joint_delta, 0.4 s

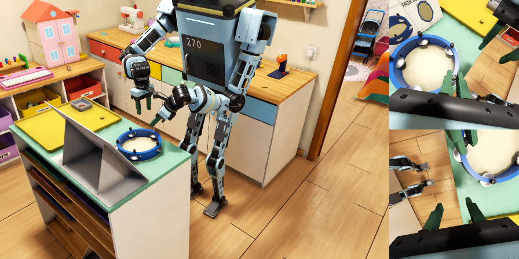R joints 57 23 -62 101 52 -103 -27, 413 -97 883, 0 1 -100, 100 0 0, 54. L joints 24 -3 -17 101 29 -85 -42, 458 14 875, 28 -58 -76, -90 -43 -1, 11. Torso joints 505. Base. Camera 1280 901 1608, -66 -52 -54, -63 78 3

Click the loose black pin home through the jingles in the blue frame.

R500500500499500500500500 L490504498471502535483489 B500500500
